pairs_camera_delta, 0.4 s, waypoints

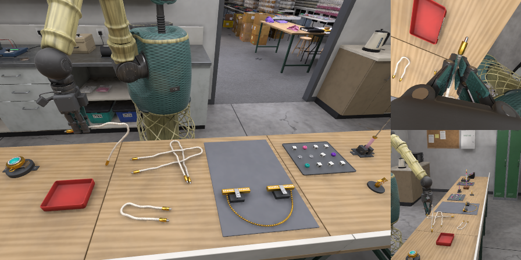R -417 -9 673, -3 79 61, -22 -60 77, 7. Base. Camera 625, 2 -79 -61

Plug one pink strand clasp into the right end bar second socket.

position x=-15 y=-57 z=-49 rotation rx=+0.4 ry=-1.7 rz=-0.9 grip=-6 | base forward=+0 left=+0 turn_left=+0.0
